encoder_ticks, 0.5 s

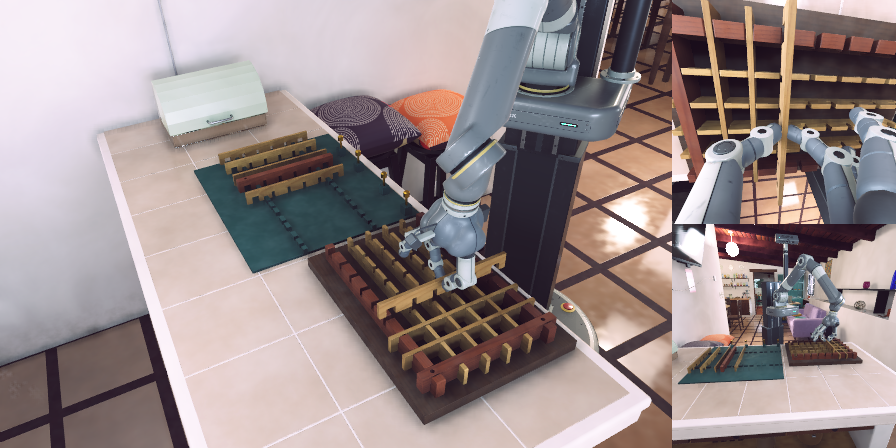R joints -5 43 -4 93 -21 58 113, 631 -11 112, -8 -13 -99, -53 -83 15, 2, tips 0 -14 175, 30 94 176, 0 11 177, -30 95 176. Torso joints 863. Base. Camera 1379 244 794, -68 -45 -58, -51 86 -6
1986,2538,1998,3106,1813,2702,3335,2,0,-14,175,30,94,176,0,11,177,-30,95,176,863,0,0,2048

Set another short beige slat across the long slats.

1985,2557,1995,3109,1824,2670,3352,0,0,4,167,30,94,176,0,-16,163,-30,95,176,863,0,0,2048
